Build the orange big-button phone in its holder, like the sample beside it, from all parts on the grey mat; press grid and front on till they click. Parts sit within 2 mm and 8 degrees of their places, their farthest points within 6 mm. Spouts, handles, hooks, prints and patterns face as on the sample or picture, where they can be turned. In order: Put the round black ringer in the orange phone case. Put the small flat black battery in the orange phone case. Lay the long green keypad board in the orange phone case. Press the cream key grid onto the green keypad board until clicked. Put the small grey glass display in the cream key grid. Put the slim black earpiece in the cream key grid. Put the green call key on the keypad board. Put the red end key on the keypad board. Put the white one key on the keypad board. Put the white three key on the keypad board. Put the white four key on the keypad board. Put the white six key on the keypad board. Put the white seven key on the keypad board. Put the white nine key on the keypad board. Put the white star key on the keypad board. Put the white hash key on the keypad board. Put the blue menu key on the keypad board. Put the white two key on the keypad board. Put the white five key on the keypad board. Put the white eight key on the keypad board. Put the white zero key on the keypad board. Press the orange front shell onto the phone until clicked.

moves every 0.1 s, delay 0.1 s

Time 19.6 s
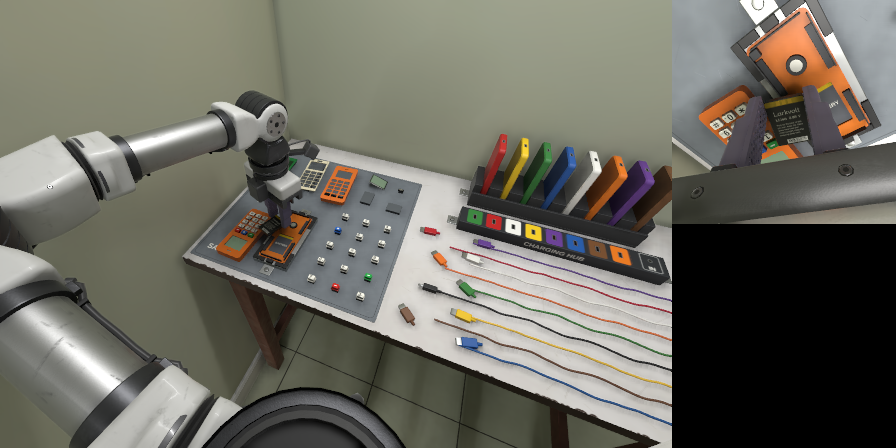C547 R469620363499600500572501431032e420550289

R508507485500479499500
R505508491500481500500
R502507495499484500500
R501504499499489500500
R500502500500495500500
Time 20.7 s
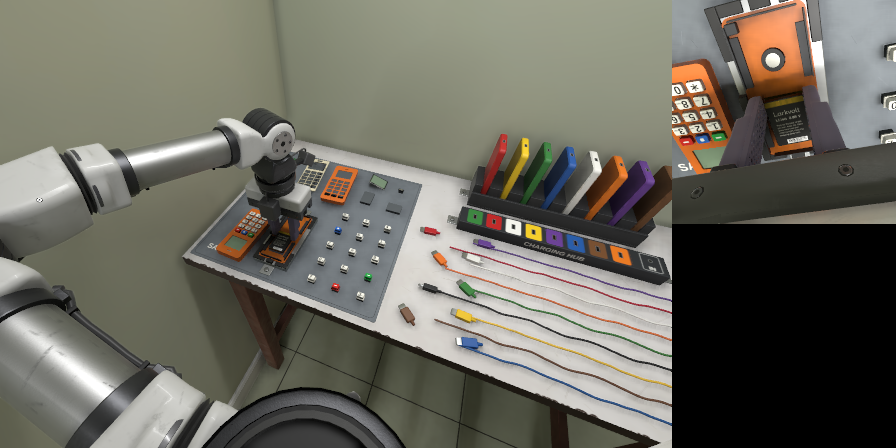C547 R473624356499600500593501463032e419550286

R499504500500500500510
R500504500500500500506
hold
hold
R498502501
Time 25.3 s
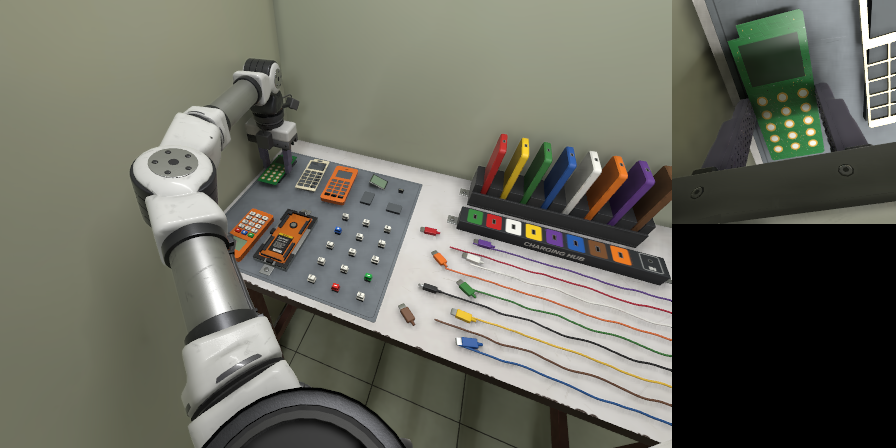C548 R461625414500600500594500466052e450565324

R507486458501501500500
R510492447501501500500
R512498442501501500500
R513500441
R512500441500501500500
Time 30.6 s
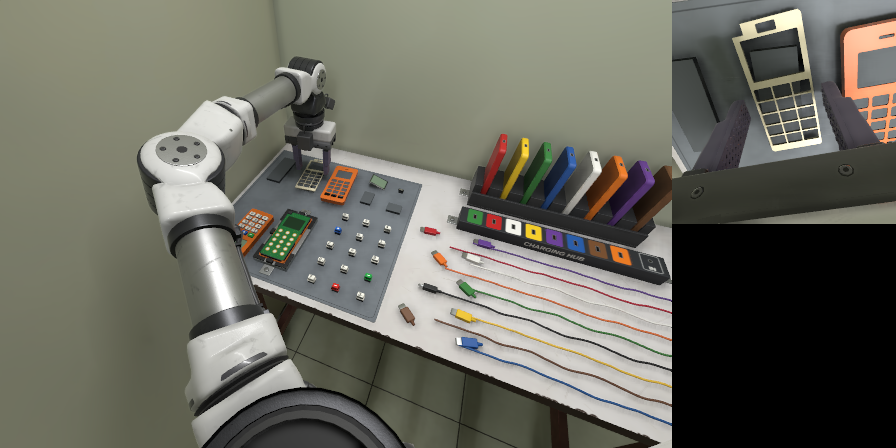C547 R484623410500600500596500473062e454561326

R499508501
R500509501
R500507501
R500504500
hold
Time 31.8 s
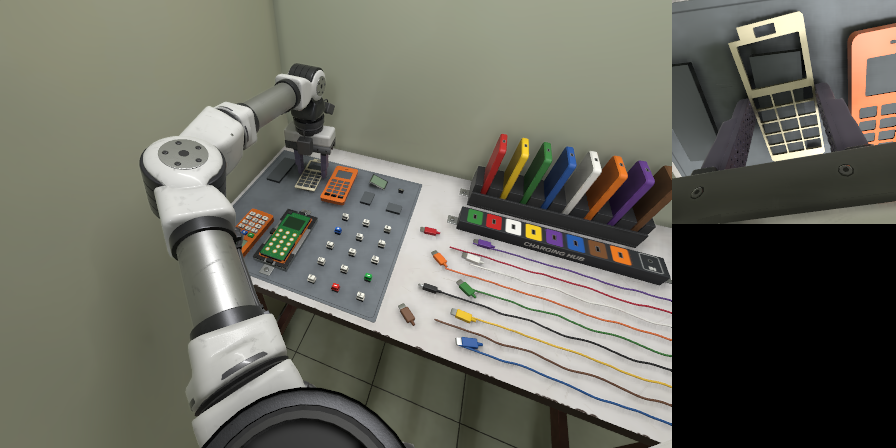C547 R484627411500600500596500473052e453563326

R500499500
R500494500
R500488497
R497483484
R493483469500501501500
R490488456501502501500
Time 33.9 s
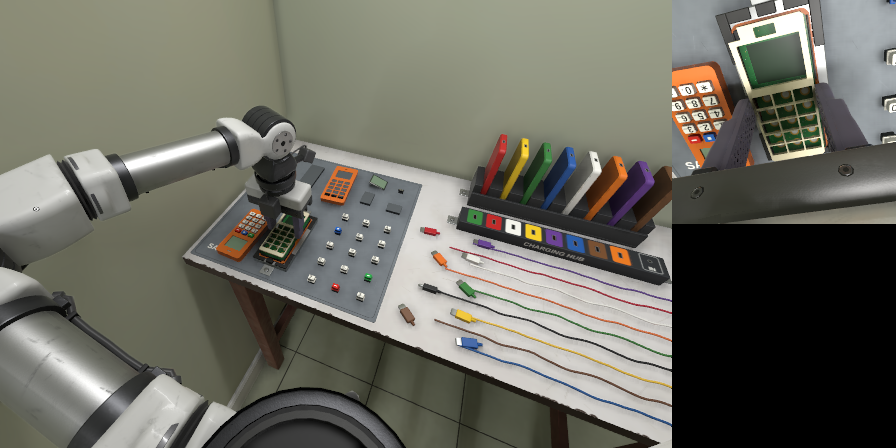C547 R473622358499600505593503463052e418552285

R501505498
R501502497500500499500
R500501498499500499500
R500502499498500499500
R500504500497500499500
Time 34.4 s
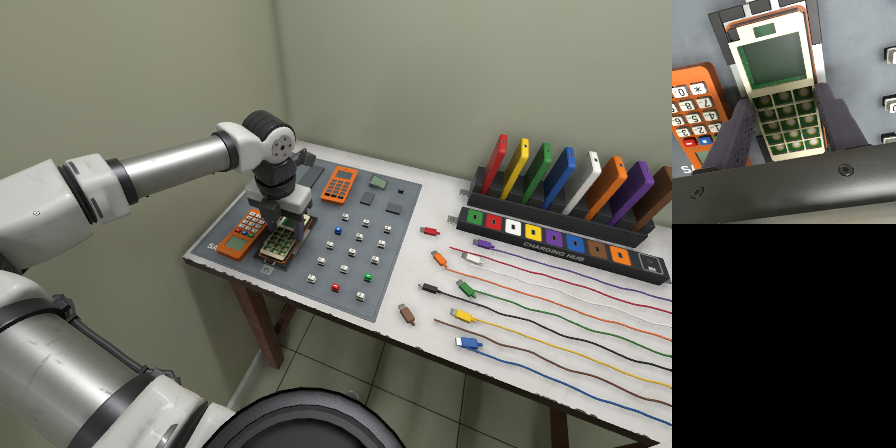C547 R473624357499600504593502462052e417553285

R500505500
R500506500499500499500
R500509500
R499511500499500500500
R499513500
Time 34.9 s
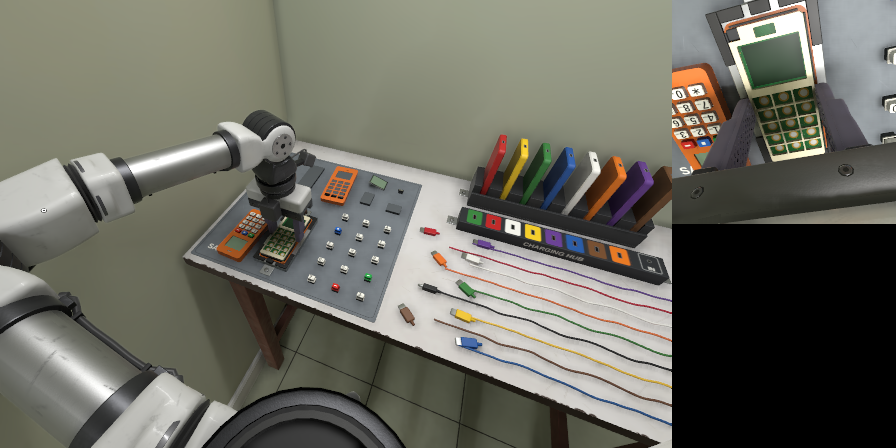C547 R473624357500600502593501462052e418554287

R499513500
hold
R499508500
R499503500499500500511
R499502500
hold
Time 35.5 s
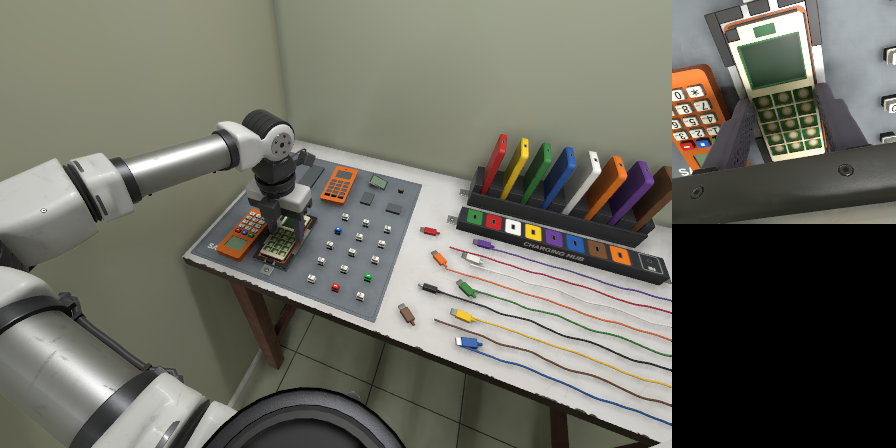C547 R473624357501600501593500462052e418554286

hold
hold
R500500501
hold
hold
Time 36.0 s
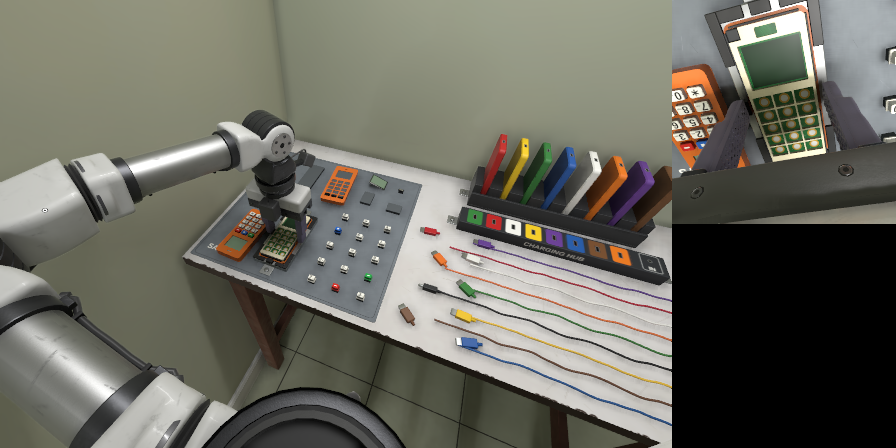C547 R473624357500600501593500462063e418554286

hold
R500496500
R501493500500500500481
R507490505
R514490511
R524493519499505501500
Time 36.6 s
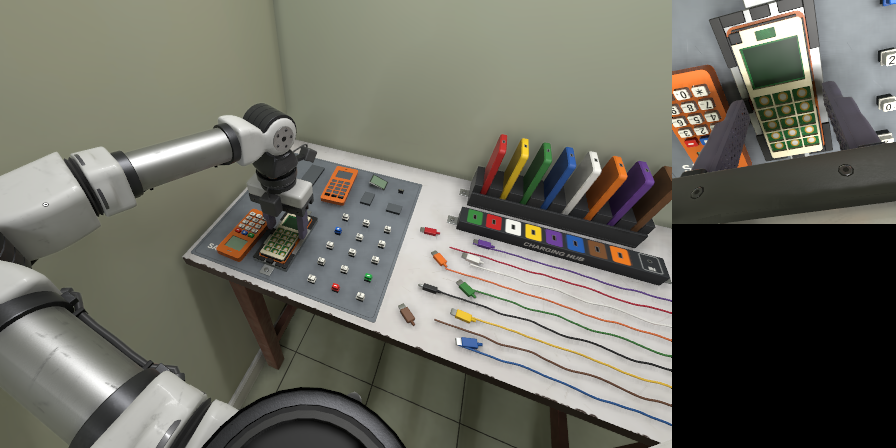C547 R474622358500600501593500462063e419553287

R529497523498511501500
R533500525497519502500
R533500525496524503500
R534500525496528504500
R533500526496528504500
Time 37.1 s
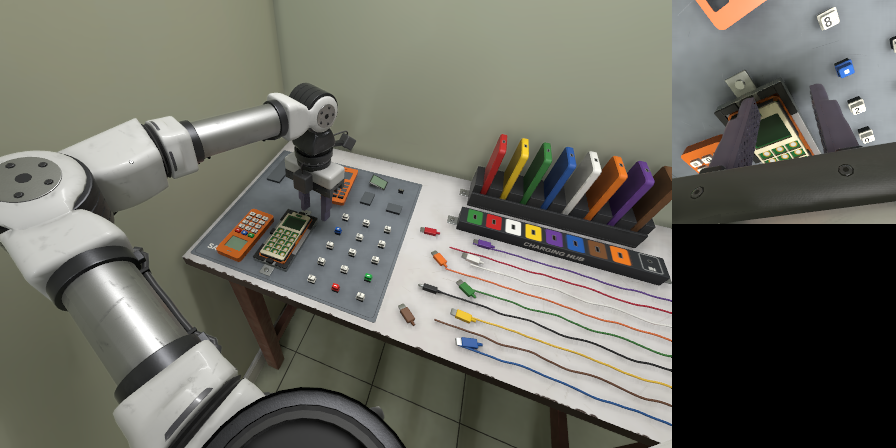C547 R490620370496600496579500438044e430554304

R533500527496528504500
R532500527497528504500
R533500527498528505500
R532500527498528505500
R533500527499529506500
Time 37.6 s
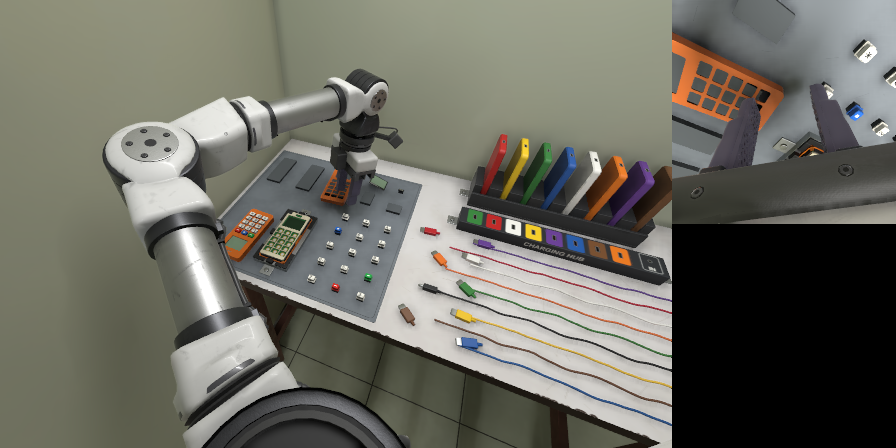C547 R506620384486599494540500408044e449556322

R532500527499529506500
R533500528500528506500
R531501527500528505500
R527504524501528505500
R521507520502527505500
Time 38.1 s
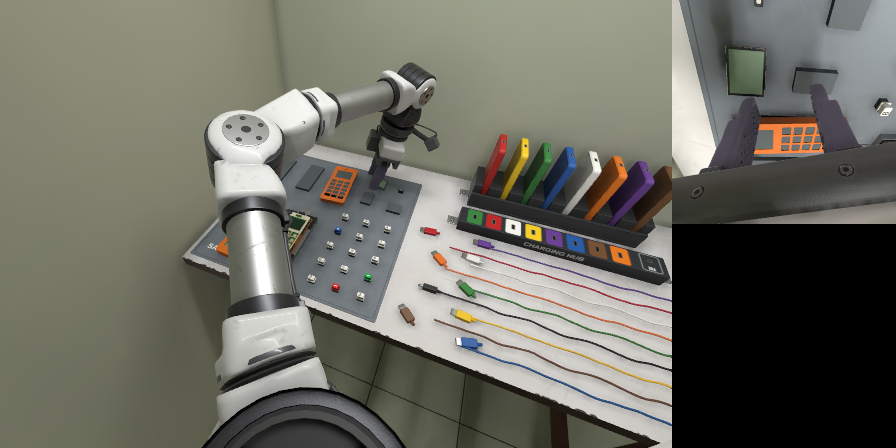C547 R522620398475597502491499400044e472558332

R512509513502522505500
R505508506502516503500
R501505502501509501500
hold
hold
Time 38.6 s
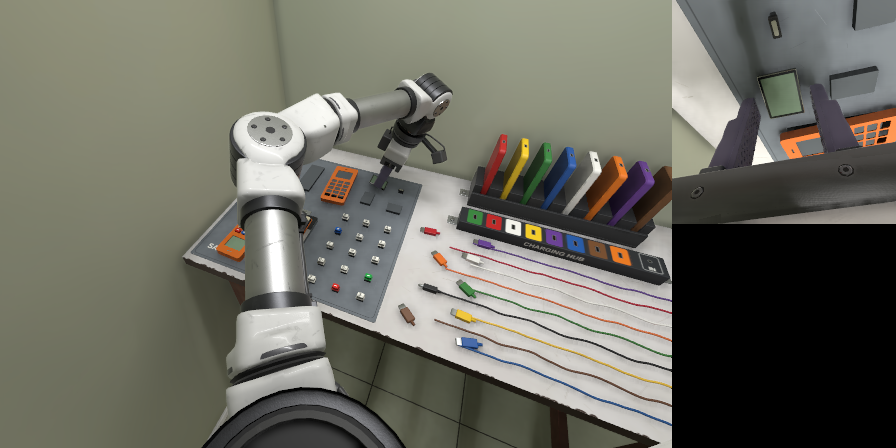C547 R527624402471595512462500407044e478559334

hold
R498504502
R497507503
R497509503
R499507501
R500504500
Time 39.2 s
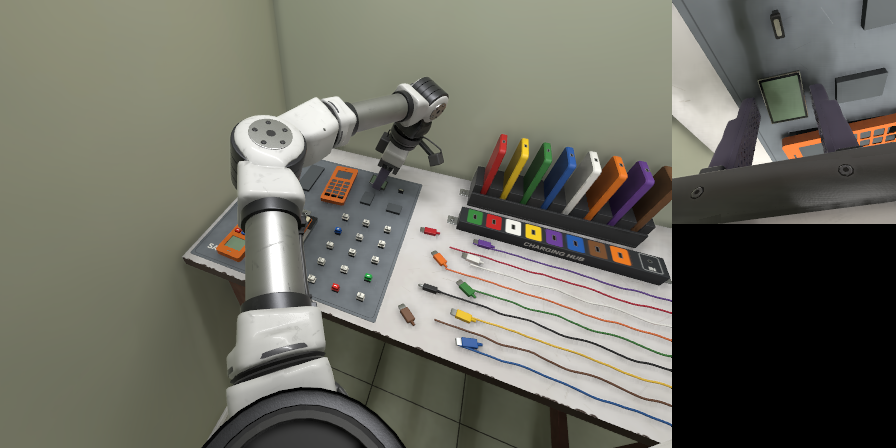C548 R526626403472595512463500407044e478561334

hold
hold
R500500500500501500486
hold
hold
hold
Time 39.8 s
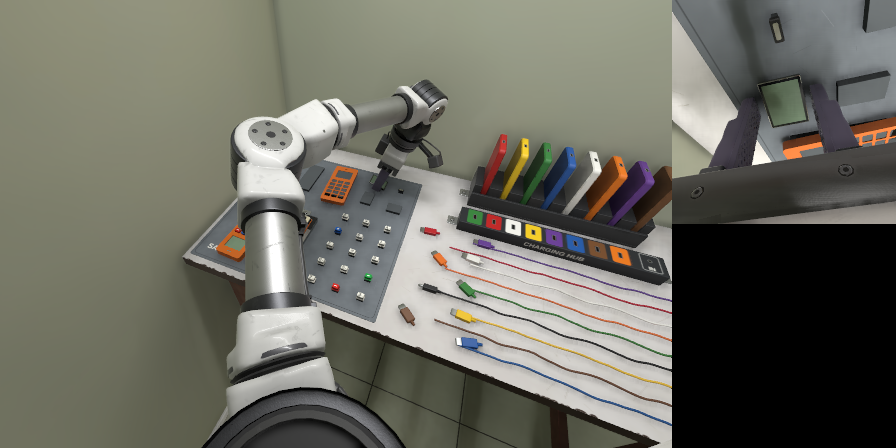C547 R526627403472595512462500408044e478561334

hold
hold
R500496500
R500490500500500500497
R495483496
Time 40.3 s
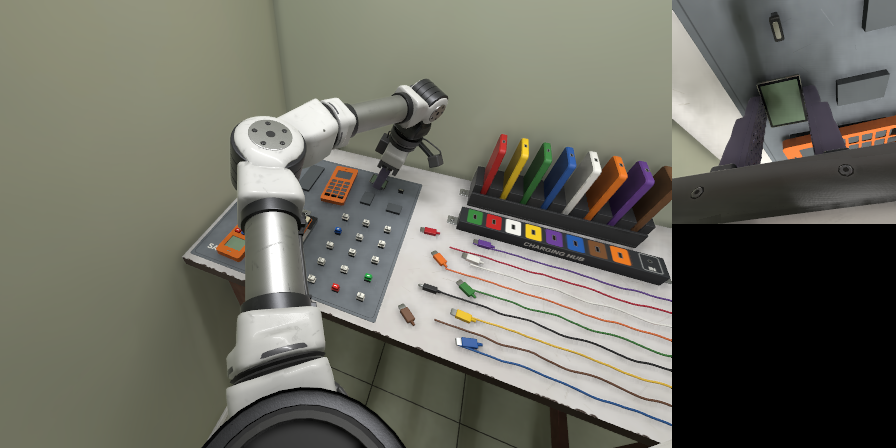C547 R526626403472595512462500408033e478561334

R485478488499499498500
R472480480498499496500
R462488472497500494500
R457497468497500494500
R455500466497500494500
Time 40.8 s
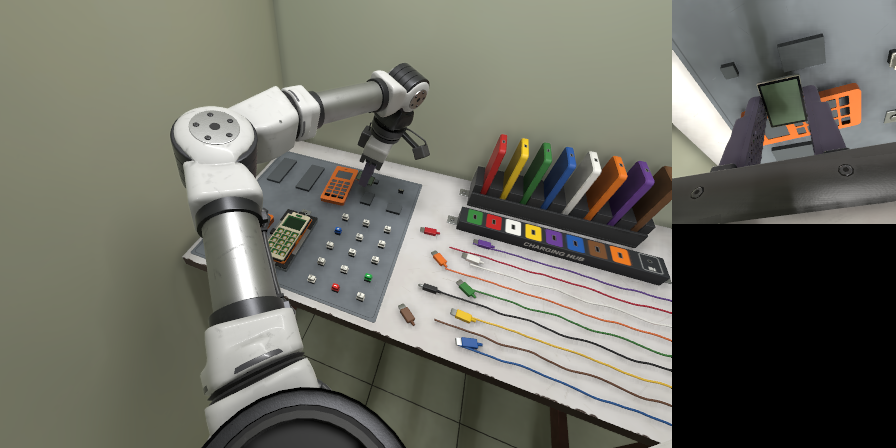C547 R514618394477597510462500407033e464555329

R455500466497500493500
R455501466497500493500
R455501466497500493500
R455501466496500493500
R457501468496500494500
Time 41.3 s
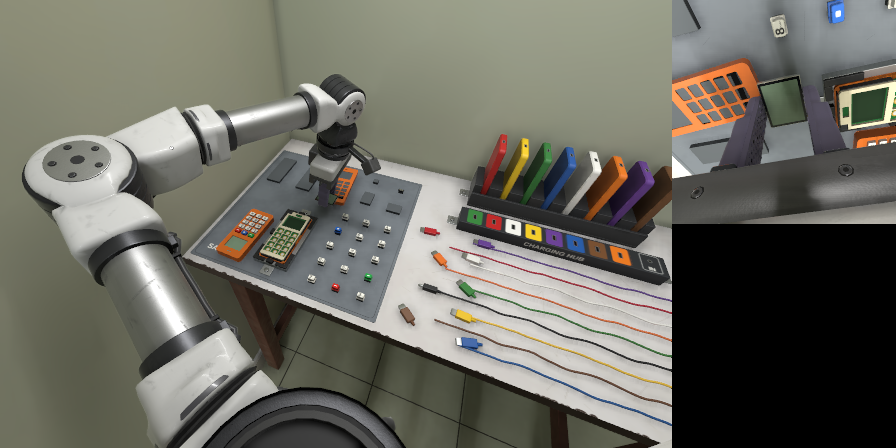C547 R492618377489599506462501407033e437554312

R460503470497500494500
R470507477497500494500
R482510486497500495500
R493509494498500497500
hold
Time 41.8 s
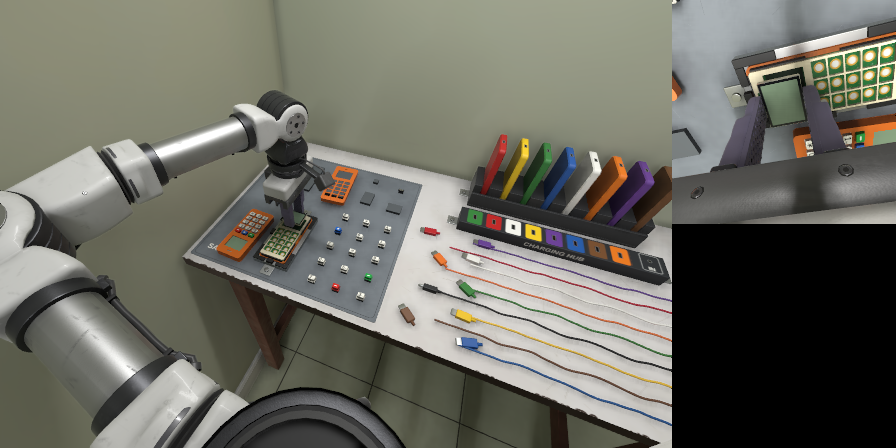C547 R477621365499600501462500407033e422558295

R499502499
hold
R500500500
R501500500
R501502500
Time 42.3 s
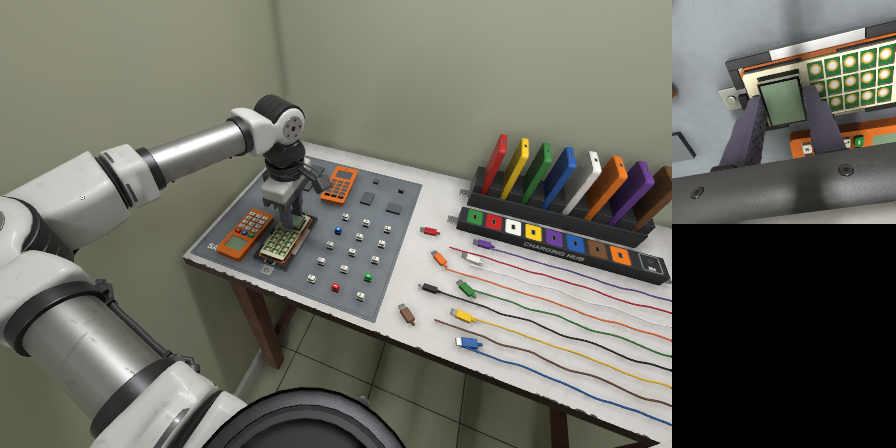C547 R476622365499600500462500407033e421559294

R500505500
R500505500
R500503500500499500506
hold
R500501500500500500500
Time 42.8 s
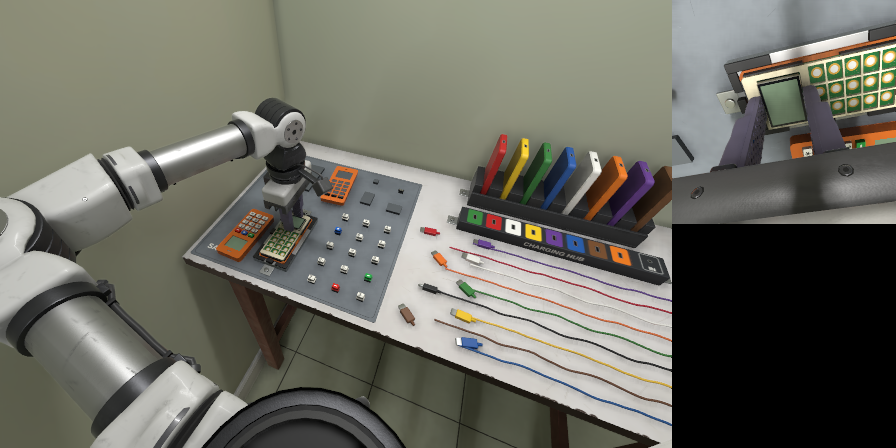C547 R476623365499600500463500407033e421560294

hold
R500500500
R501495500
R505490502500501500485
R520491509500507500500
R535495517500514500500
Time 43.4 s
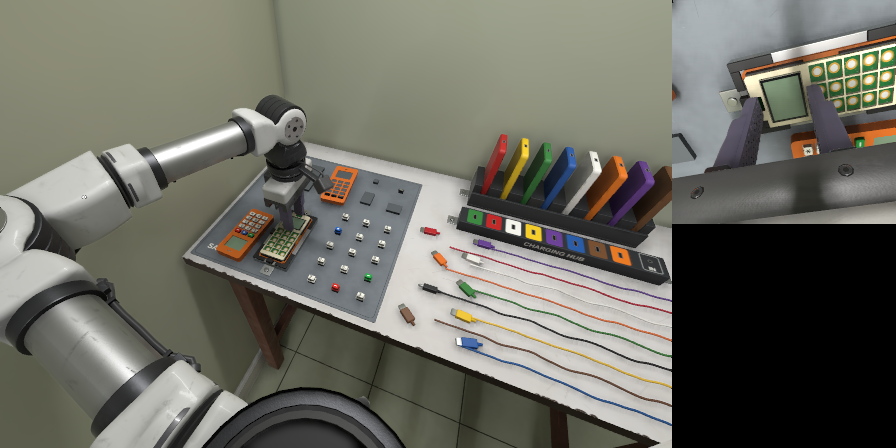C548 R477622365499600500462500407039e421559295

R547499523500524500500
R551500525500532500500
R553500526500537500500
R553500526500538500500
R553500526500538500500
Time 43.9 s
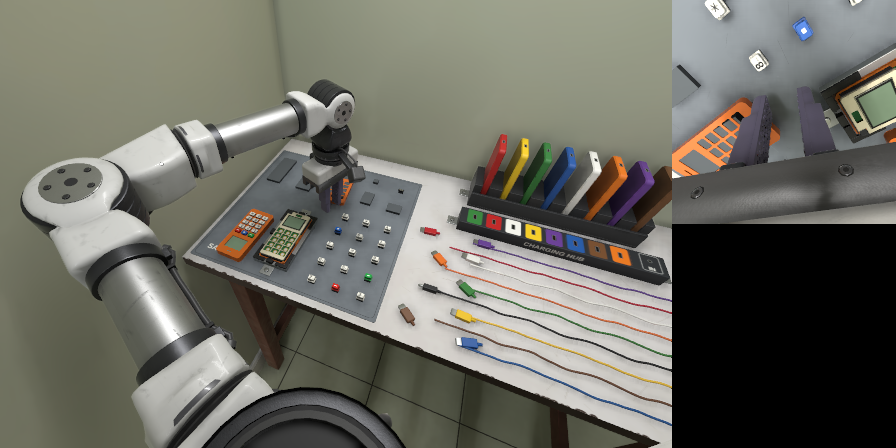C547 R499620376499600500427499432023e436560313

R553500525500538499500
R553500525501538499500
R552500525501538499500
R550501524501538500500
R544504522500536500500
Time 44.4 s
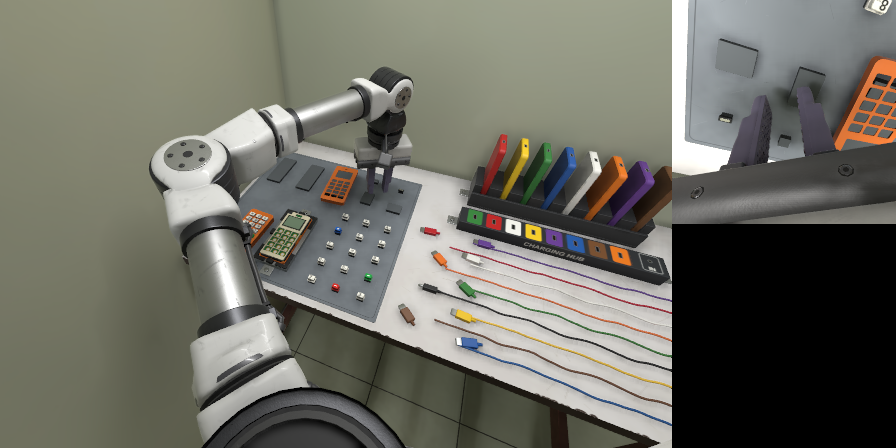C547 R523620388500600500401500485023e459564329

R531507515500530500500
R516509508501521500500
R506506503501511500500
hold
R500500501
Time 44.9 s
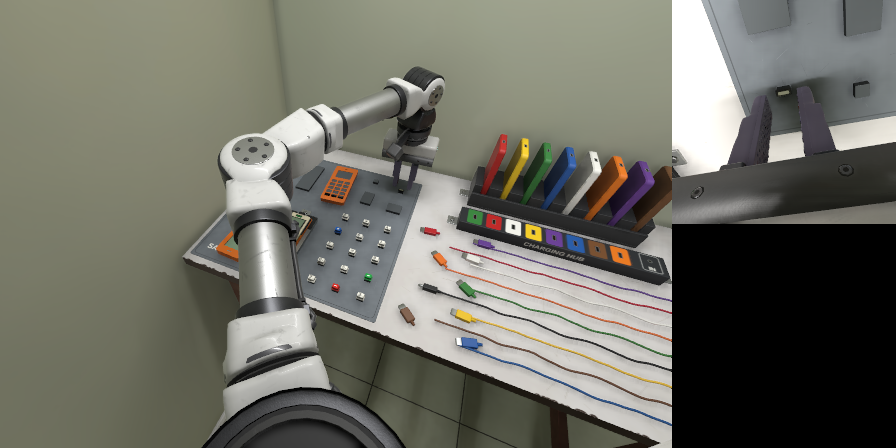C547 R539623396500600500407500536023e474567334

hold
hold
hold
R500504500
R500507500500501500500
